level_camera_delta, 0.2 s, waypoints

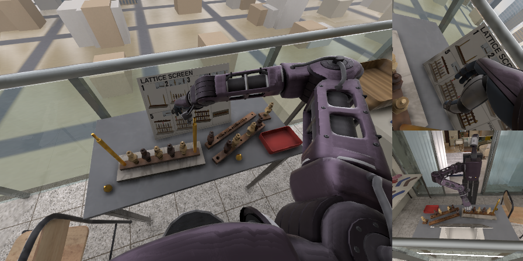R -48 424 365, 0 100 -1, -71 0 71, 48, tips 13 10 104, 18 72 105, 3 69 105, -11 64 103, -23 62 92. Base. Head -15 54. Camera 624, 0 81 58, 100 0 0

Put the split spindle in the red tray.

R449512469500504500499t500500500i500501501m500500500l500499499 B500500500
